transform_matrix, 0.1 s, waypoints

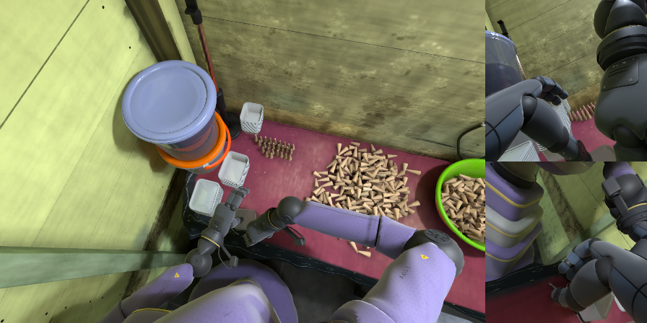R 272 -270 34, 0 -2 -100, 11 99 -2, 25, tips 17 20 106, 26 60 107, 7 60 107. L 371 -263 100, 24 -67 -70, -60 46 -65, 83, tips 17 11 104, 26 -92 107, 7 -92 107. Camera 222 -247 856, 34 -10 -94, -47 -88 -7
right matrix: -0.994 0.105 0.003 0.272 0.105 0.994 -0.023 -0.270 -0.005 -0.023 -1.000 0.034; gripper: 0.025; thumb: 0.017 0.020 0.106; index: 0.026 0.060 0.107; middle: 0.007 0.060 0.107
left matrix: -0.759 -0.605 0.242 0.371 -0.583 0.464 -0.667 -0.263 0.291 -0.647 -0.705 0.100; gripper: 0.083; thumb: 0.017 0.011 0.104; index: 0.026 -0.092 0.107; middle: 0.007 -0.092 0.107

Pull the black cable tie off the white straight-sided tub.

right matrix: -0.994 0.105 0.005 0.273 0.105 0.994 -0.034 -0.270 -0.009 -0.033 -0.999 0.026; gripper: 0.024; middle: 0.007 0.060 0.106
left matrix: -0.759 -0.605 0.242 0.372 -0.583 0.464 -0.667 -0.263 0.291 -0.647 -0.705 0.101
